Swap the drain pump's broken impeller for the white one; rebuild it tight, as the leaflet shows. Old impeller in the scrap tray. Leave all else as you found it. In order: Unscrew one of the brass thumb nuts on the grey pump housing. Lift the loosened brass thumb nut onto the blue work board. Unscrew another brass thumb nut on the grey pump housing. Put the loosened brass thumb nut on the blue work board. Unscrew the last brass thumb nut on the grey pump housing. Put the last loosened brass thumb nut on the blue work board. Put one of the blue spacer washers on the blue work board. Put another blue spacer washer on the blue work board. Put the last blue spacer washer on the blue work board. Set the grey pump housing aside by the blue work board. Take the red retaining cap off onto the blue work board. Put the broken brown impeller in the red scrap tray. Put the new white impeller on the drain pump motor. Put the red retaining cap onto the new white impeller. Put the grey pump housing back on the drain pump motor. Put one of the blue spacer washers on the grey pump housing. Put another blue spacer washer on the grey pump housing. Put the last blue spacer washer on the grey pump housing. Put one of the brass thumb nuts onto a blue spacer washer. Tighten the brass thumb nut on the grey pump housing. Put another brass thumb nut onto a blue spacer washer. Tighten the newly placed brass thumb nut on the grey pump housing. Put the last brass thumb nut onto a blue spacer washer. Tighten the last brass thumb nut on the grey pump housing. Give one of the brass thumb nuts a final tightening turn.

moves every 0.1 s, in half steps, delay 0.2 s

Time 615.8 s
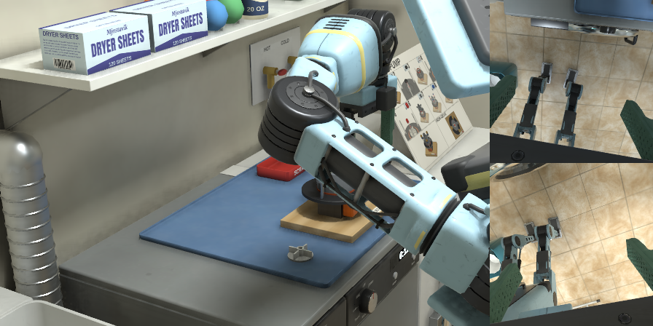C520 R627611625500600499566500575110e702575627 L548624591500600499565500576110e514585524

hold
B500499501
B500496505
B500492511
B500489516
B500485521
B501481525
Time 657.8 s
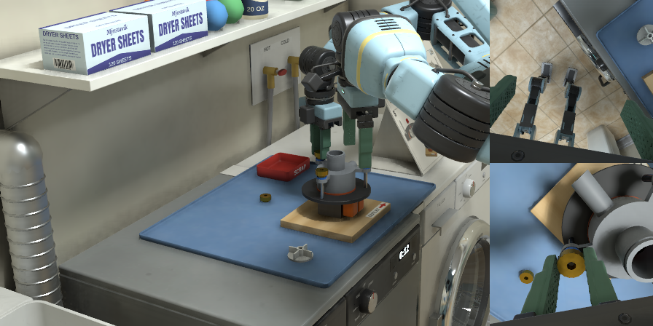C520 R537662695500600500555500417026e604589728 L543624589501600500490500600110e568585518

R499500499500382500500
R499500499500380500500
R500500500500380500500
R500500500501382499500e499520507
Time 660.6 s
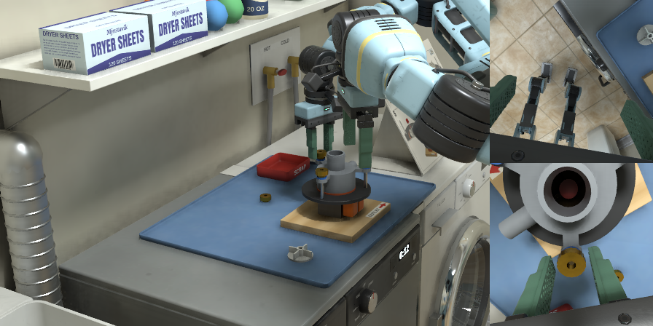C520 R537662695500600500414501449036e603578722 L543624589501600500490500600110e568585518

R500500500500620500500
R500500500500620500500
R500500500500610500500
R500500500500568500500
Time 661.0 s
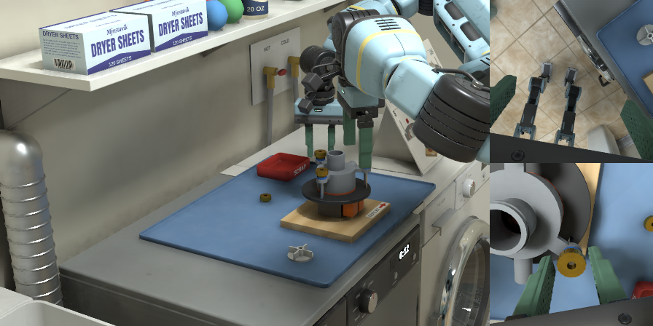C520 R537662695500600500407500536036e601571716 L543624589501600500490500600110e568585518

R500500500500524500500
hold
hold
R500500500500450500464
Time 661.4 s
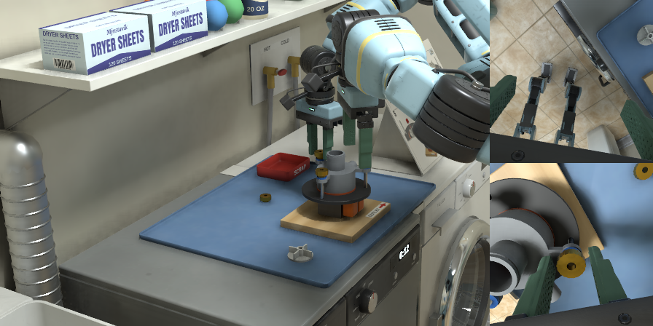C520 R536662695500600500438500578036e600565710 L543624589501600500490500600110e568585518

R500500500500400500500
R500500500500382500500e511546546
R500500500501380499500
R500500500501380499500
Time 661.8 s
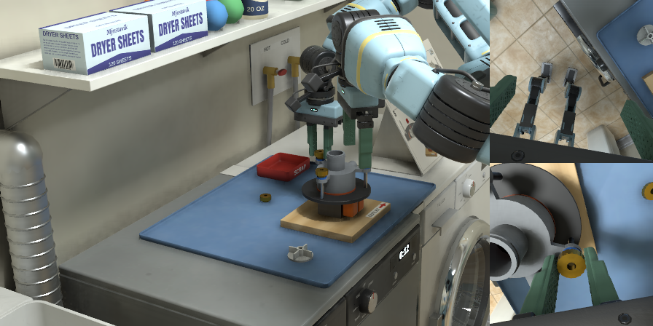C520 R537662695500600500414500551027e601569714 L543624589501600500490500600110e568585518

R500500500500382500500
R500500500499382499500
R500500500500382500500
R499500501500382500500
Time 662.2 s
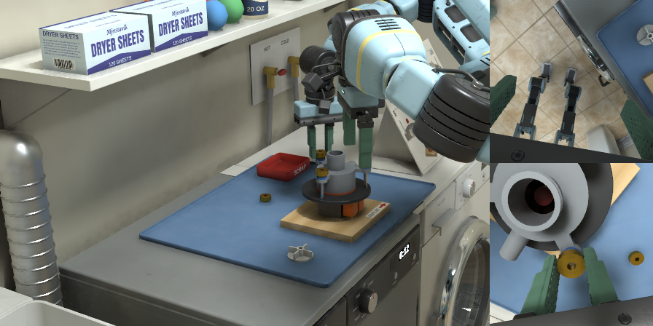C520 R537662695500600500403500475027e603578722 L543624589501600500490500600110e568585518

R499500501500380500500
R499500501500380500500
R500500500500382500500
R500500500500382500500
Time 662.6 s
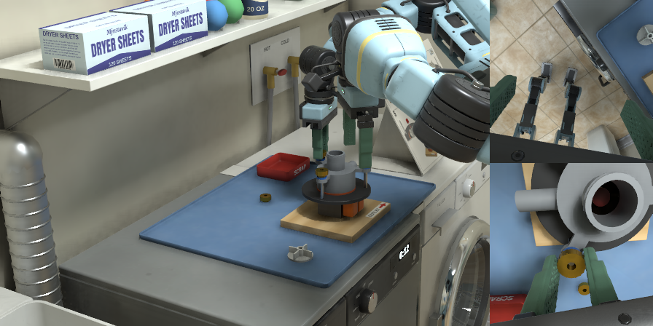C520 R537662695500600500469500405027e604585726 L543624589501600500490500600110e568585518

R500500500500380500500
R499500499500380500500
R499500499500382500500
R499500499500382500500
